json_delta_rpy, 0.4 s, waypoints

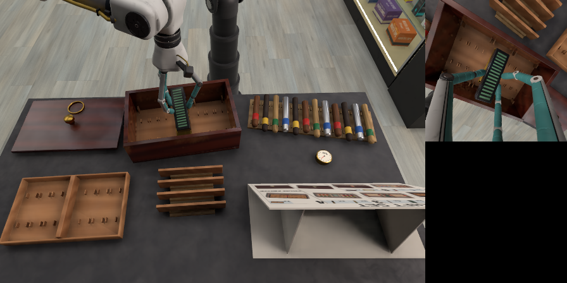R 311 -384 973, 6 -9 -99, -44 -90 5, 36, tips 0 -34 199, 16 12 198, -13 14 198. Base. Camera 775 -543 1541, -45 27 -85, 54 84 -2

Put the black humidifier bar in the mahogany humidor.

{"arm": {"position": {"x": -1.1, "y": 1.3, "z": -43.8}, "rotation": {"roll": -4.7, "pitch": -3.5, "yaw": -1.6}, "grip": 0.12, "thumb": {"thumb_x": 0.0, "thumb_y": 17.5, "thumb_z": -3.3}, "index": {"index_x": -2.0, "index_y": -8.0, "index_z": -2.0}, "middle": {"middle_x": 5.0, "middle_y": -17.0, "middle_z": -4.0}}}
